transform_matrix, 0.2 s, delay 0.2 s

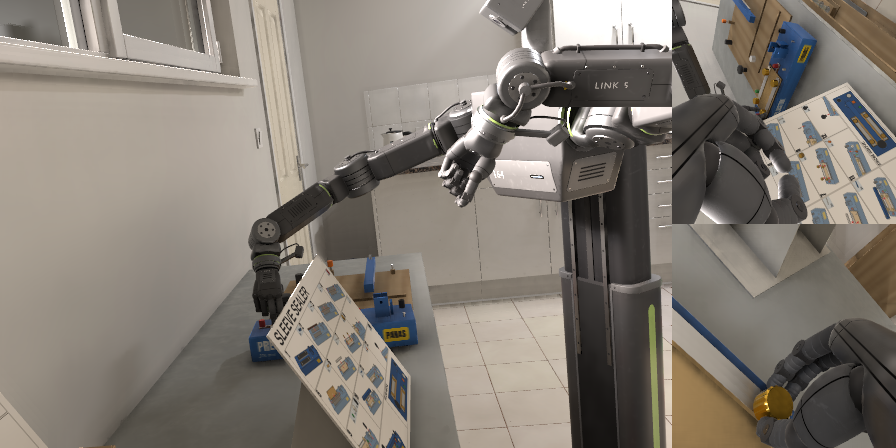R 604 -263 85, 0 0 -100, 38 93 0, 18, tips 12 23 104, 20 54 105, 5 53 104, -8 33 53, -17 33 48. L 471 268 368, 57 -2 -82, 34 92 21, 0, tips 15 -31 91, 16 -48 92, 6 -37 62, -8 -34 56, -18 -33 50. Base. Camera 1009 1032 535, -40 -90 -18, -90 42 -13
right matrix: -0.927 0.376 0.000 0.604 0.376 0.927 0.004 -0.263 0.002 0.003 -1.000 0.085; gripper: 0.018; thumb: 0.012 0.023 0.104; index: 0.020 0.054 0.105; middle: 0.005 0.053 0.104; ring: -0.008 0.033 0.053; little: -0.017 0.033 0.048
left matrix: -0.748 0.338 0.571 0.471 0.397 0.918 -0.023 0.268 -0.532 0.209 -0.821 0.368; gripper: 0.000; thumb: 0.015 -0.031 0.091; index: 0.016 -0.048 0.092; middle: 0.006 -0.037 0.062; ring: -0.008 -0.034 0.056; little: -0.018 -0.033 0.050
base: 0.000 0.000 0.000

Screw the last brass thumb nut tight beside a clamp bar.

right matrix: -0.812 0.584 -0.006 0.604 0.584 0.812 -0.004 -0.263 0.003 -0.007 -1.000 0.085; gripper: 0.002; thumb: 0.014 0.036 0.101; index: 0.019 0.048 0.104; middle: 0.005 0.049 0.103; ring: -0.008 0.033 0.051; little: -0.017 0.033 0.045
left matrix: -0.748 0.338 0.572 0.471 0.397 0.918 -0.023 0.269 -0.532 0.210 -0.820 0.368; middle: 0.006 -0.037 0.063; ring: -0.009 -0.034 0.056
